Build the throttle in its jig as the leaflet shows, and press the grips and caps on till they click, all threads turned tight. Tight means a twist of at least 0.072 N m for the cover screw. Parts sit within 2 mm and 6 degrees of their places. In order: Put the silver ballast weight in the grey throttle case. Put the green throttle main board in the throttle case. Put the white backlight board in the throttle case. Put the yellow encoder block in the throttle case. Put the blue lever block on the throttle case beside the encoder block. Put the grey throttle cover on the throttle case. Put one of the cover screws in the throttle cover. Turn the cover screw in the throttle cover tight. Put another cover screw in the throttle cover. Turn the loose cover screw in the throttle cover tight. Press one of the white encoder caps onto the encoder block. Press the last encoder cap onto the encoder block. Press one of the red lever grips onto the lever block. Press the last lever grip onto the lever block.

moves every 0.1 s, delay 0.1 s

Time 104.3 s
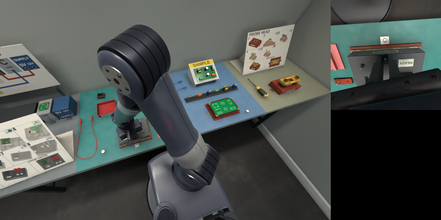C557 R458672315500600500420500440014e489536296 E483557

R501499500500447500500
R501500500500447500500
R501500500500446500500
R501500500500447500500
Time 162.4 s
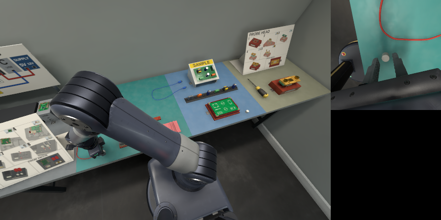C557 R416680297500600500446500584031e465551287 E483557

R501508500
hold
hold
R501499500500500500468
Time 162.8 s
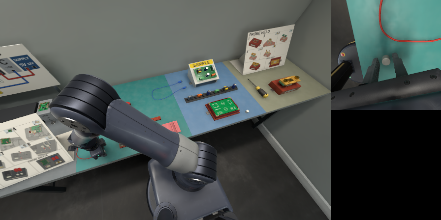C557 R416683297500600500446500584031e463553287 E483557

hold
hold
hold
hold
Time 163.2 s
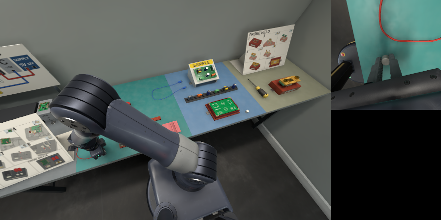C557 R416683297500600500446500584017e463553287 E483557

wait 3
R501482500
R502465500
R508455503
R517454507
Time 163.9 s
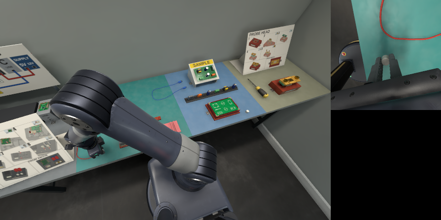C557 R416675297500600500446500584017e467549286 E483557

R529461514
R540473519
R547482522
R549487523
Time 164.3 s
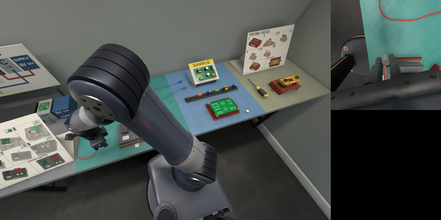C557 R428659303499600500446500584017e483537286 E483557

R550490523
R550493524
R548502523
R545512521
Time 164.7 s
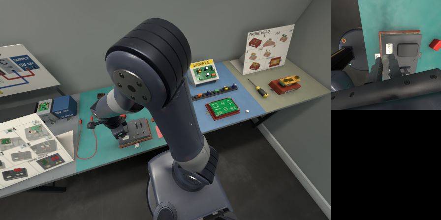C557 R449654313499600499446500584017e497530288 E483557

R529523514
R514530507
R505522502
hold
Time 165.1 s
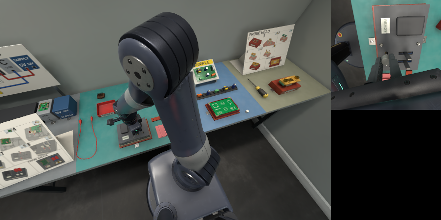C557 R462663319500600499446500584017e497532294 E483557

hold
hold
R501505501
R501511501
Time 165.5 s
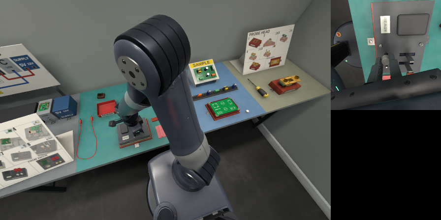C557 R462665319500600500446500584017e496532295 E483557

R501512501
R501510500
R501509500
R501509500
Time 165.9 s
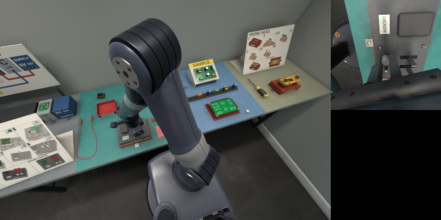C557 R462670320500600500446500584017e493535298 E483557

R501508500
R501507500
hold
hold
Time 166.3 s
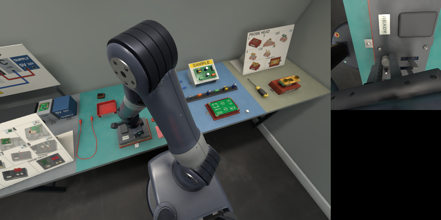C557 R462671320500600500446500584017e491536299 E483557

R501500500
R501496500
R501495500
hold
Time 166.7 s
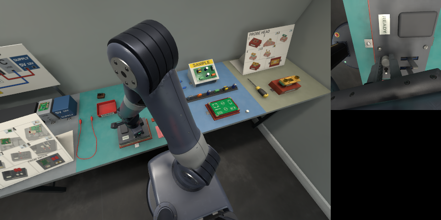C557 R462671320500600500446500584017e492535299 E483557

hold
hold
R501502500
R501504500500500500511
R501503500
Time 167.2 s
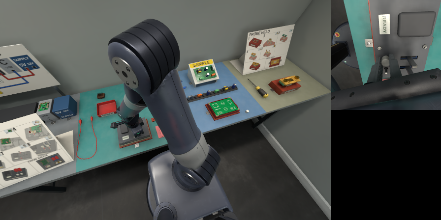C557 R462670320500600500446500584017e492535299 E483557

hold
hold
R501497499
R502483500
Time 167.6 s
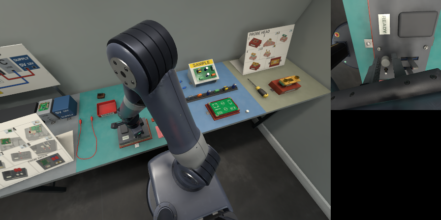C557 R462671320500600500446500584028e492536299 E483557

R507469501500500500504
R521466505
R537471509
R548483512
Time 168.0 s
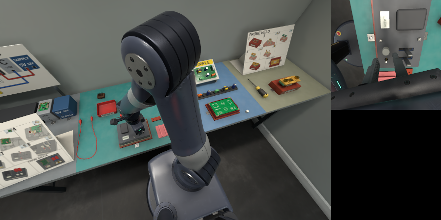C557 R466660321500600500446500584032e502530293 E483557

R552494512
R554500513
R555502513
R555503513
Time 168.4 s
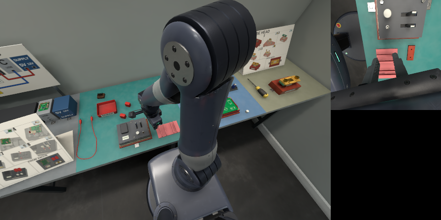C557 R488656326499600500446500584032e515526290 E483557

R554503513
R554502514
R555502513
R554502513
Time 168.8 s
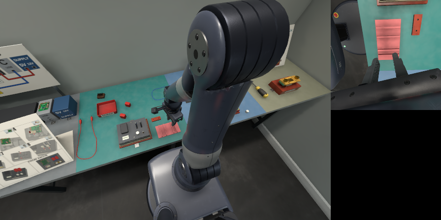C557 R511657332499600500446500584032e523525291 E483557

R555502514
R555502514
R554502513
R555503513
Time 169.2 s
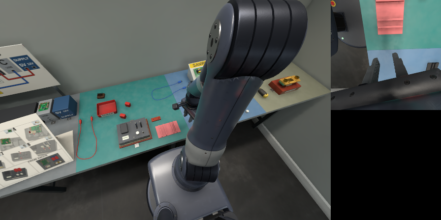C557 R534658338499600500446499584032e531526295 E483557

R554503513
R555502514
R555502513
R555502513
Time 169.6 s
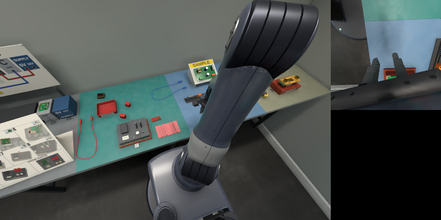C557 R558658344499600500446499584032e541529301 E483557

R555502514
R554503514
R554503513
R553502513
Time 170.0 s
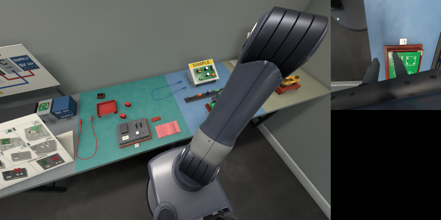C557 R581659350499600500446499584032e553534307 E483557

R554502513
R554502513
R553502513
R552503513
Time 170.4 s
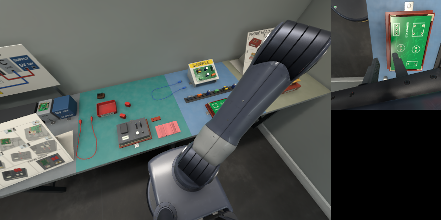C557 R605660356499600500446499584032e565541312 E483557

R551505513
R549513512
R543522510
R528530507
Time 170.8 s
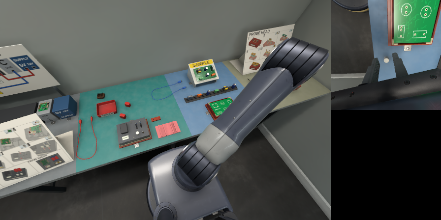C557 R628664362499600500446499584032e578553316 E483557

R512532503
R503520501
R500506500
hold
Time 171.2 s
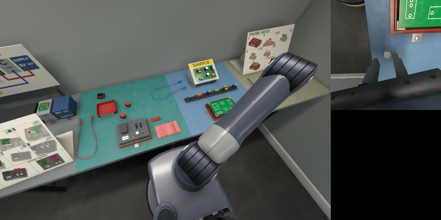C557 R636676363499600500446499584032e586563320 E483557

hold
hold
hold
R498499499
hold
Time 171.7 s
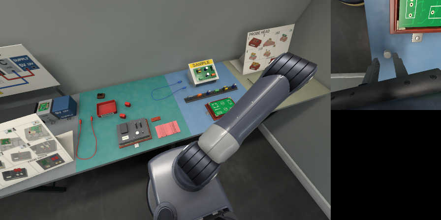C557 R636675364500600500446499584032e586563320 E483557

R498499500
hold
hold
R499500499
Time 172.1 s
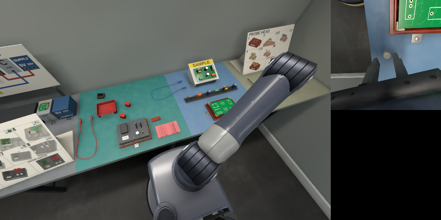C557 R635675364500600500446499584032e585563320 E483557

R499505500
R499513501
R499516502
R499514501
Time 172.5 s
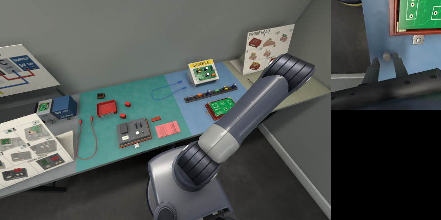C557 R635679364499600500446499584032e586565321 E483557

R499509500
hold
R499500499
R499500499500500500468
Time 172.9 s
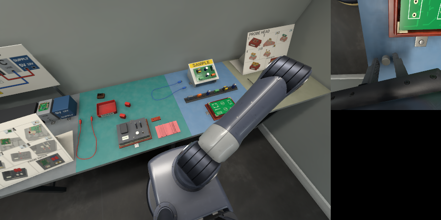C557 R635683364500600500446499584032e587567322 E483557

hold
hold
hold
hold
